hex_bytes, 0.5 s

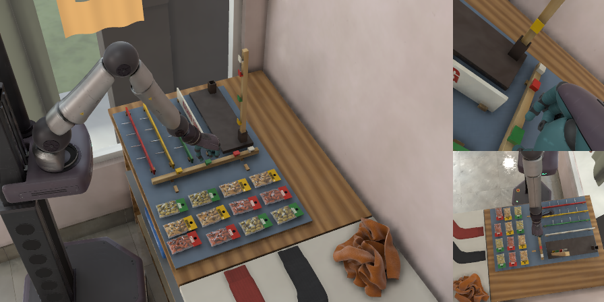R -53 1425 1365, 0 100 0, 92 0 39, 22, tips 15 21 124, 15 73 126, 6 43 74, -10 40 66, -21 39 60. Base. Camera 1501, 1 72 70, 100 -1 0

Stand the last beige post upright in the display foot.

8048028B4800800800E5980284B80181076D801800800800800800800800800800800800800
